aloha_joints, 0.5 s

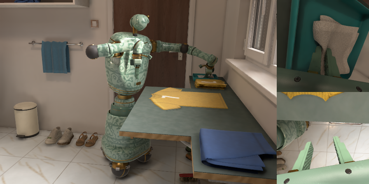R joints 109 73 -85 132 140 -120 55, 387 -302 951, -1 0 -100, 71 -70 -1, 44. L joints 99 55 -104 64 121 -127 -94, 499 552 834, -40 40 -83, -41 73 55, 9. Torso joints 227. Base. Camera 1458 -1606 1289, -61 75 -26, 78 63 1
[1.733, 0.960, -1.812, 1.117, 2.106, -2.217, -1.635, 0.08, 1.910, 1.282, -1.482, 2.304, 2.445, -2.092, 0.957, 0.40, 0.227, 0.000, 0.000, 0.000]

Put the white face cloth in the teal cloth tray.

[1.736, 0.966, -1.809, 1.123, 2.108, -2.216, -1.634, 0.23, 1.910, 1.282, -1.482, 2.304, 2.445, -2.092, 0.957, 0.40, 0.227, 0.000, 0.000, 0.000]
